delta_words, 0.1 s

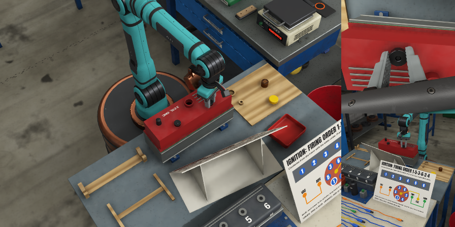R 64 1358 1023, 0 100 0, -61 0 -79, 25. Camera 1553, -6 81 58, 100 7 0

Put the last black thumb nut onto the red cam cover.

R down 1 away 1 open 14
